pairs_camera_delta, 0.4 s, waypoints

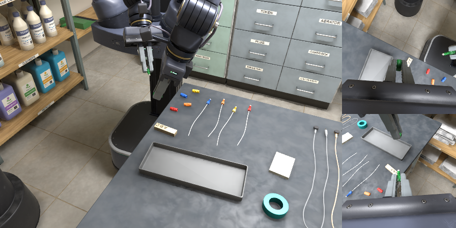R -69 -136 842, 15 99 -7, -96 12 -26, 8. L -33 -56 739, -40 68 62, 5 -66 75, 11. Camera 1399, 0 -76 -65

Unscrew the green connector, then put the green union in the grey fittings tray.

R: position x=+83 y=+56 z=+22 rotation rx=-2.7 ry=+22.4 rz=+15.3 grip=-8 | L: position x=+62 y=+87 z=-26 rotation rx=-0.6 ry=-9.7 rz=-13.0 grip=-11
